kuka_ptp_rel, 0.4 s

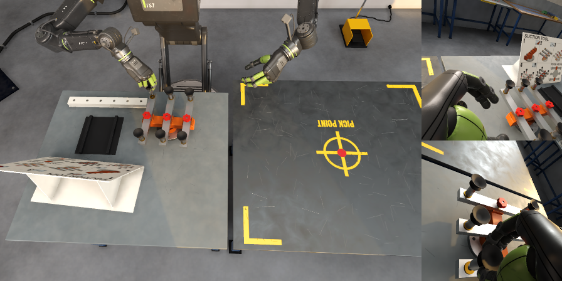R joints 54 47 -66 134 54 -67 22, 355 -57 159, 5 2 -100, 52 85 4, 21, tips 15 27 124, 23 63 125, 6 63 125, -10 43 56, -22 42 50. L joints 67 94 -73 102 151 -51 -8, 406 336 293, -13 -81 -57, -99 16 0, 44, tips 15 -17 124, 24 -76 125, 7 -76 125, -10 -40 66, -21 -39 60. Torso joints 412. Base. Camera 1013 252 965, -45 -4 -89, -4 100 -3

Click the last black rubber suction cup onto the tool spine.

R: PTP_REL {A1 -1.20, A2 0.40, A3 -0.40, A4 -0.99, A5 -1.09, A6 1.79, A7 -1.09}
R: GRIP(5.7)
L: GRIP(44.1)
